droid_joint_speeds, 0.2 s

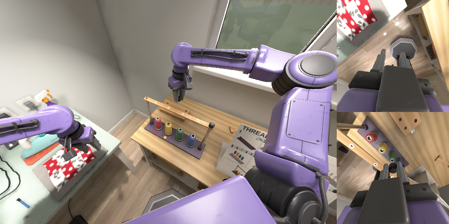R joints 132 41 55 95 -29 -101 65, 517 -209 310, -1 -1 -100, 16 -99 1, 23. L joints 153 41 25 123 -38 -70 61, 420 228 226, 0 0 -100, -9 -100 0, 40. Torso joints 745. Base. Camera 124 -24 697, 62 -21 -76, -31 -95 0

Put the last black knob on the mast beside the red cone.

[-0.21, -0.84, -0.04, -0.80, 0.31, 0.13, 0.49, 0.87, 0.00, 0.00, 0.00, 0.00, 0.00, 0.00, 0.00, 0.58, 0.000, 0.000, 0.000, 0.00]
